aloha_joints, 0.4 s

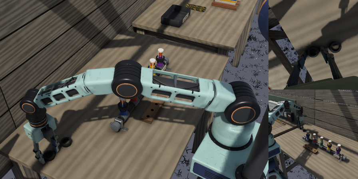R joints -32 70 -9 47 10 63 29, 628 321 26, 0 0 -100, -8 -100 0, 60. Torso joints 415. Base. Camera -74 765 1004, 41 -63 -65, -84 -54 -1
[-0.557, 1.220, -0.163, 0.821, 0.171, 1.106, 0.501, 0.43, 0.415, 0.000, 0.000, 0.000]

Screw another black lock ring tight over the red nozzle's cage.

[-0.556, 1.220, -0.161, 0.822, 0.169, 1.104, 0.493, 0.29, 0.415, 0.000, 0.000, 0.000]
